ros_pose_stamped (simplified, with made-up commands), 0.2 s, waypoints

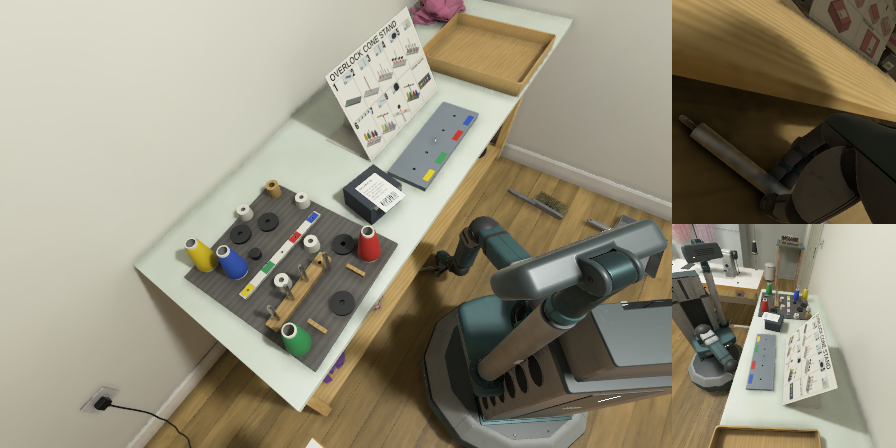R 526 105 15, 0 8 -100, 100 7 0, 14, tips 15 32 124, 21 60 125, 4 61 125. Base. Camera -231 465 1636, 55 7 -83, -5 -99 -11
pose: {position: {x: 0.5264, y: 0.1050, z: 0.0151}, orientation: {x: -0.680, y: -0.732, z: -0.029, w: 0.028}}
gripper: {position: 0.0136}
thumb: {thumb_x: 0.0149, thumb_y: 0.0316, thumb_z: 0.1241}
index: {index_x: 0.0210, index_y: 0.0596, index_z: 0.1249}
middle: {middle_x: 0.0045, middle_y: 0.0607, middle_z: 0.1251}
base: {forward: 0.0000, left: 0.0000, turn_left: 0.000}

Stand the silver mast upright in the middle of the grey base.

pose: {position: {x: 0.5245, y: 0.1017, z: 0.0134}, orientation: {x: -0.680, y: -0.732, z: -0.025, w: 0.029}}
gripper: {position: 0.0000}
thumb: {thumb_x: 0.0159, thumb_y: 0.0352, thumb_z: 0.1232}
index: {index_x: 0.0206, index_y: 0.0571, index_z: 0.1243}
middle: {middle_x: 0.0045, middle_y: 0.0585, middle_z: 0.1246}
base: {forward: 0.0001, left: 0.0000, turn_left: 0.000}
